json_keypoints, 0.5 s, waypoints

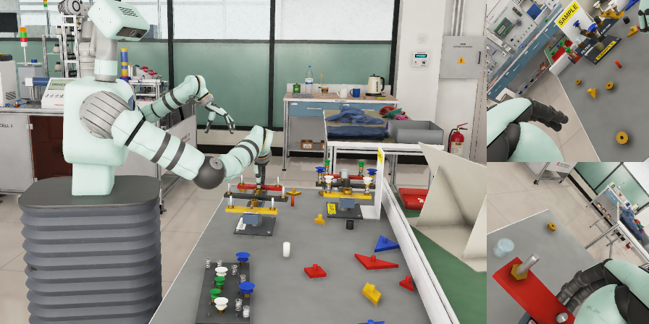R 510 92 907, 1 0 -100, 30 95 1, 24, tips 12 19 105, 20 55 105, 5 55 105. L 400 412 1038, 0 0 -100, -98 17 0, 81, tips 13 10 103, 18 -89 104, 3 -90 105. Base. Camera 231 -1566 1382, 13 96 -23, 99 -13 1
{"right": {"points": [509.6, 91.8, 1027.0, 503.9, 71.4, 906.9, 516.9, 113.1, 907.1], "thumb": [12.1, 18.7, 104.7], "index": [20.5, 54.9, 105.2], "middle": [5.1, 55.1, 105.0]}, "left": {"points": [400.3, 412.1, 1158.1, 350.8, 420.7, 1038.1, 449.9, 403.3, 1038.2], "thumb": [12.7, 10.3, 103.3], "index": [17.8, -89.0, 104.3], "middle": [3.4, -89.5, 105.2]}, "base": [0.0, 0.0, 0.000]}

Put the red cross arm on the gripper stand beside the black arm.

{"right": {"points": [509.6, 91.8, 1035.6, 501.8, 64.6, 915.5, 519.0, 119.8, 915.7], "thumb": [12.5, 10.3, 104.2], "index": [20.4, 65.3, 105.2], "middle": [5.0, 65.4, 105.2]}, "left": {"points": [401.0, 412.2, 1158.4, 350.8, 420.5, 1038.6, 449.9, 403.1, 1038.1]}}
